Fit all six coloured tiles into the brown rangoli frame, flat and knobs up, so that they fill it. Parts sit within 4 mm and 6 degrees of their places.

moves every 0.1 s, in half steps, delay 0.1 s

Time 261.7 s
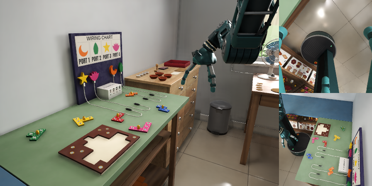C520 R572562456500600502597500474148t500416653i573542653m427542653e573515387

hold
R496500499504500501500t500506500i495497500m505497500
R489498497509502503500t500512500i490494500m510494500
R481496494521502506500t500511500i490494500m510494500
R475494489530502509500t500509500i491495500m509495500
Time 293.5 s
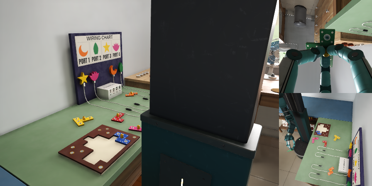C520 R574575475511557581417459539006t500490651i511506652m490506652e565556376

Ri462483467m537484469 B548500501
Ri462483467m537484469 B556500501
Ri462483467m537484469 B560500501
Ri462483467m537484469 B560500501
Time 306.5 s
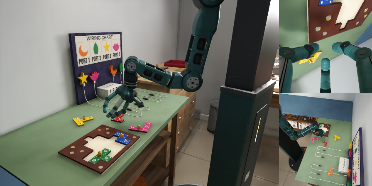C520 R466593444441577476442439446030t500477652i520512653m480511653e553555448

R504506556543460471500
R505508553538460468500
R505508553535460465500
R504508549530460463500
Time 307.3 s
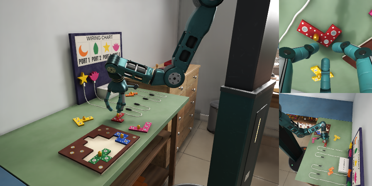C520 R470597466492600497475495403030t500477652i520512653m480511653e534550449

R504510520504482488500
R504508511503488495500
R502506506
hold
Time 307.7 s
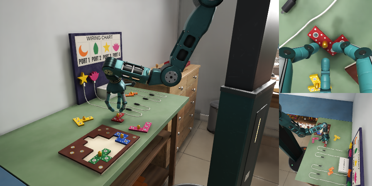C520 R471599470501600499486500401030t500477652i520512653m480511653e534550449

hold
R499516498t500502500i498499500m502499500
R499532498t500505500i495497500m505497500
R501534497t500505500
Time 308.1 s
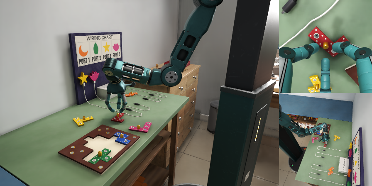C520 R471602470500600500486500401028t500478652i520511653m481511653e534550449

R500526500t500505500i495497500m505497500
R500516500t500505500i495497500m505497500
R500506500t500505500i495497500m505497500
R500502500t500505500i495497500m506497500
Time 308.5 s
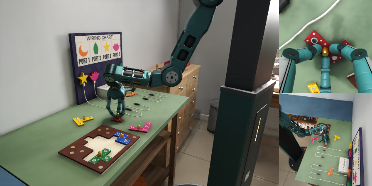C520 R471606469500600500486500401014t500485653i514508653m487508653e534550449

Rt500501500i495497500m506497500
Rt500506497i492496496m508495496
Rt500517490i479488484m521488484
Rt500527482i468481471m532481471
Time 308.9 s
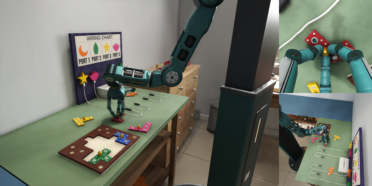C520 R471606469500600500486500401009t500487653i511506653m490506654e534550449

Rt500529480i465480468m535480467
Rm534480469
hold
R500496500
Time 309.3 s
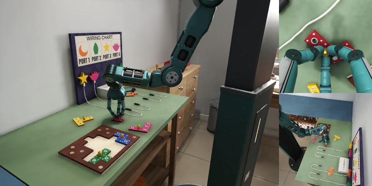C520 R471607469500600500486500401006t500488652i510506652m491505652e534550449

R499482498
R499466498501504502500
R500450494501512510500
R502440487498520520500
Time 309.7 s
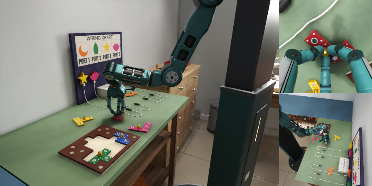C520 R471601469499600500484500401006t500488652i510506652m491505652e535551449

R503442478494530534500
R504450473490536546500
R506460473485536551500
R506468473482536552500
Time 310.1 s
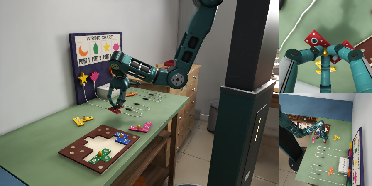C520 R471589464470596499463487408006t500488652i510506652m491505652e546554448

R503474472478536549500
R503478470473536547500
R502482468470534542500
R502484468466534539500
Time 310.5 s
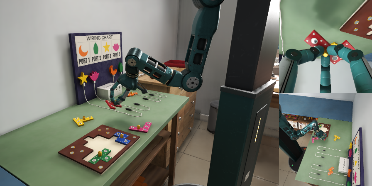C520 R470583458437578497450457425006t500488651i510506652m491505652e560556448

R501486464461534534500
R502486461455534530500
R503488457450534521500
R503490453447534511500
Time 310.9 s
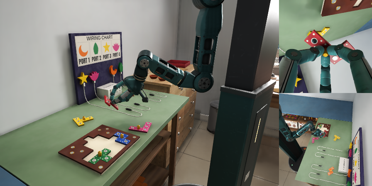C520 R470580449419559495449426456006t500488651i510506652m491505652e570556448

R503490451446536501500
R503494451444534496500i467479469m533480469
R503496451444534496500
R504498450444534496500i467479469
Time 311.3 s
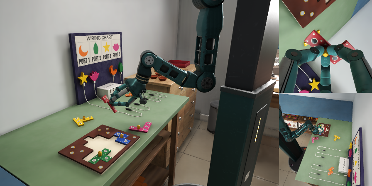C520 R471578438417555494444417504006t500488651i510506652m491505652e570556448

R506502449444534496500i467479469
R506504449443534494500i467479469
R506506449442534492500i467479469
R506510449446536489500i467479469
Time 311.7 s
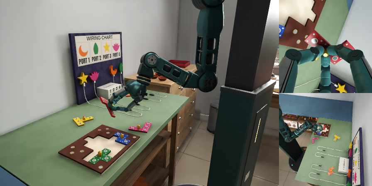C520 R472578427417556493449431552006t500488651i510506652m491505652e573556449

R507512451449536481500i467479469
R508512455453534473500i467479469
R507512458460534467500i467479469
R506512460466534463500i467479469
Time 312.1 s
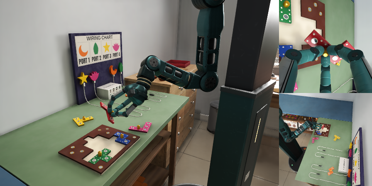C520 R474581417425566493460464584006t500488651i510506652m491505652e570556449

R504514463472534461500i467479469
R505516465475534458500i467479469
R503518465480536454500i467479469
R504520467484538453500i467479469
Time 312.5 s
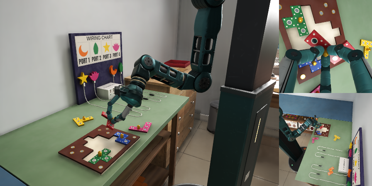C520 R475585408447584494478492597006t500488651i510506652m491505652e560556446

R504522469488538451500i467479469
R504526469492538452500i467479469
R503530472497536454500i467479469
R504534475499532460500i467479469
